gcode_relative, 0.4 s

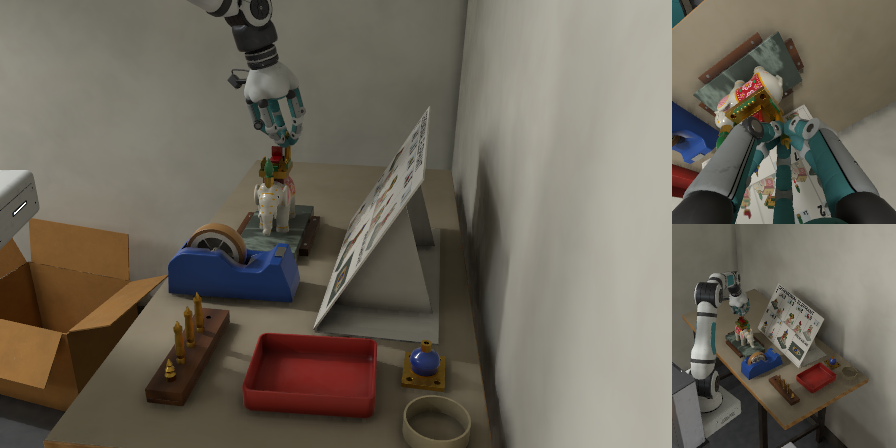R 596 367 200, 26 6 -96, 96 -11 25, 8, tips 0 -11 146, 11 -3 146, 7 10 147, -8 10 146, -11 -4 147. Camera 623 -812 547, 6 91 -41, 100 -6 1

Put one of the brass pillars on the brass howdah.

G91 G1 X0.2 Y0.2 Z1.1 A0.0 B0.0 C0.0 S11.8
M100 (thumb) 0.0 -7.2 2.4
M100 (index) 8.3 -3.4 3.7
M100 (middle) 5.5 7.9 3.7
M100 (ring) -5.5 8.3 3.7
M100 (little) -10.1 -3.5 4.7
